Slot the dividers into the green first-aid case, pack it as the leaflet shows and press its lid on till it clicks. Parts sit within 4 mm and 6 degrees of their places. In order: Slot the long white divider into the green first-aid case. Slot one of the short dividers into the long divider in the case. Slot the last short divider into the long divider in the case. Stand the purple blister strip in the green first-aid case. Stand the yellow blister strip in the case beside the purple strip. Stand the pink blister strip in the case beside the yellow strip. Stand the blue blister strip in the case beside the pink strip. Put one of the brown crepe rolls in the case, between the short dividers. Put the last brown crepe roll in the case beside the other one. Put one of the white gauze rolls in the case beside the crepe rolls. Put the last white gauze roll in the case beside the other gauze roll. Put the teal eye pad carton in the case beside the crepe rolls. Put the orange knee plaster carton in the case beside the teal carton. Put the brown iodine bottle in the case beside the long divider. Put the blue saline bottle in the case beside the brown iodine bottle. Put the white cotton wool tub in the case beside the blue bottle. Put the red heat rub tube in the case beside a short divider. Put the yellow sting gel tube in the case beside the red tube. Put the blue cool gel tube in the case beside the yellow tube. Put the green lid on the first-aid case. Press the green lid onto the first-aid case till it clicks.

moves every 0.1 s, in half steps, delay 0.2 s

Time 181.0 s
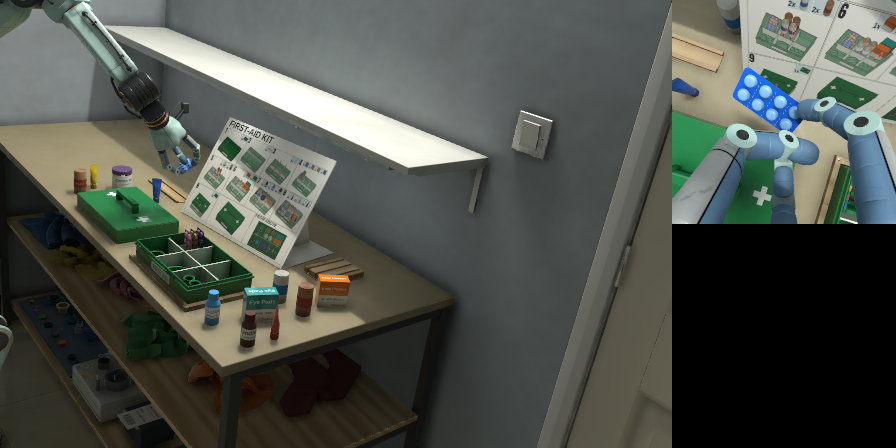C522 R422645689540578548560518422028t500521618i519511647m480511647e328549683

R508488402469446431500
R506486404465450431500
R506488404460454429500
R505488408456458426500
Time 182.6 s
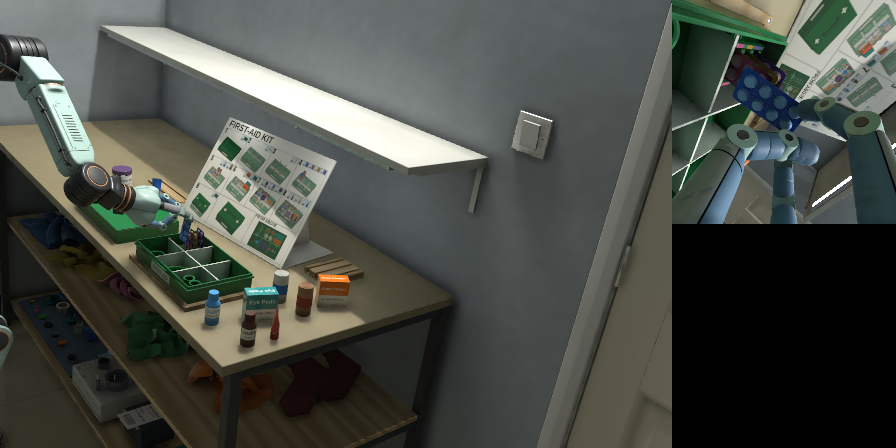C522 R431664637570544556534410527028t500521618i519511647m480511647e333586647

hold
R500504500498502496500
R500510500496502494500
R498520502496500496500
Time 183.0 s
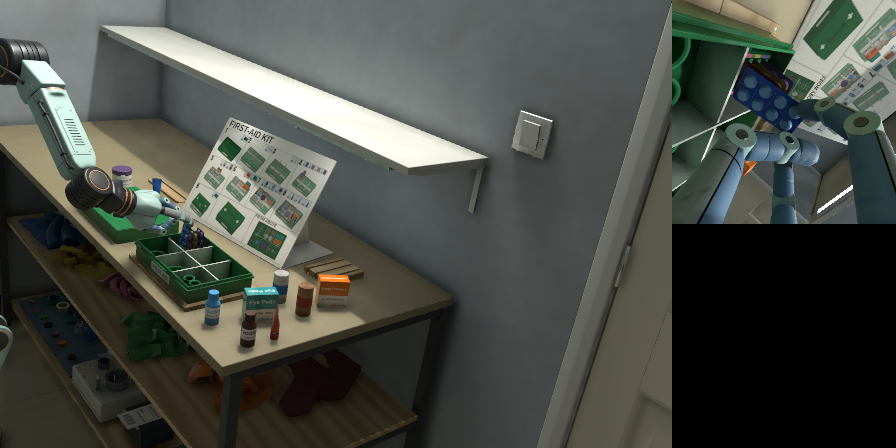C522 R431665637570544556535410528028t500521618i519511647m480511647e333586647

R498526500
R496524496
R493518493
R489510491
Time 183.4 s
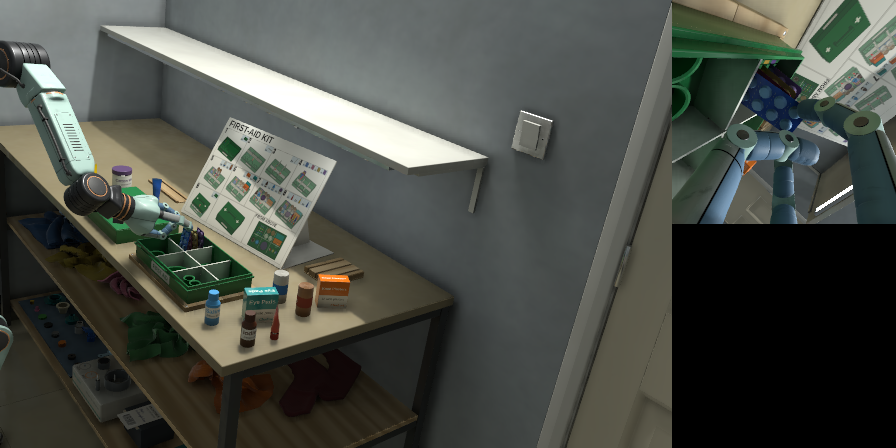C522 R430668637572543555532410529028t500522618i519511647m480511647e333588647

R487506491
R491502493t500500501m504499499
Rt500500499
R500500500
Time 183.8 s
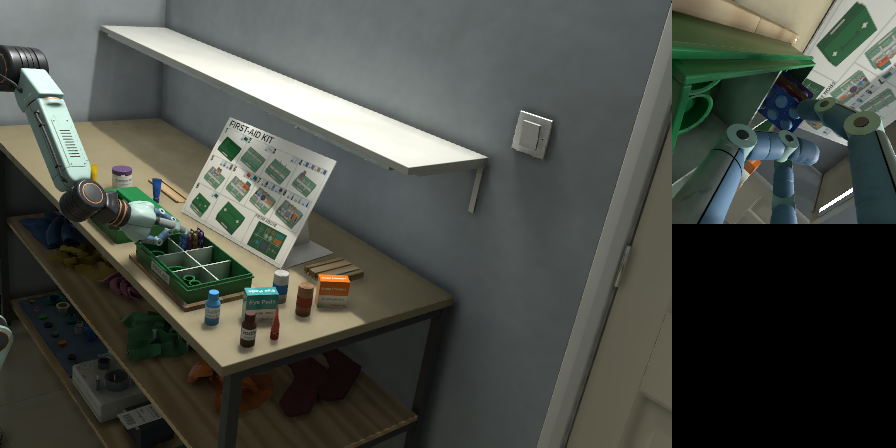C522 R428671635572543555532410529028t500521618i519511647m480511648e333589645

hold
Ri503501500m497502500
Rt500500501
Rt500500502
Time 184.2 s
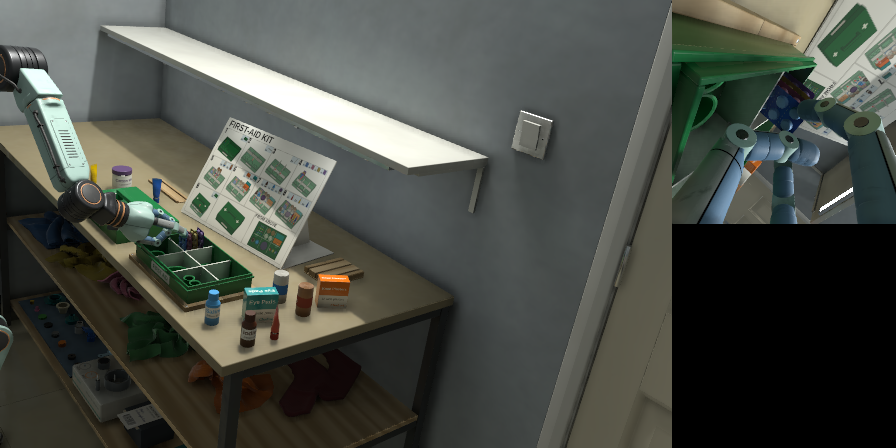C522 R428671635572543555532410529028t500521617i518512647m479511648e333589645

Ri503501499m498502499
Rt500500498i503501499m498502499
Rt500500499i503502500m498502499
Rt500500499i504502501m498502500
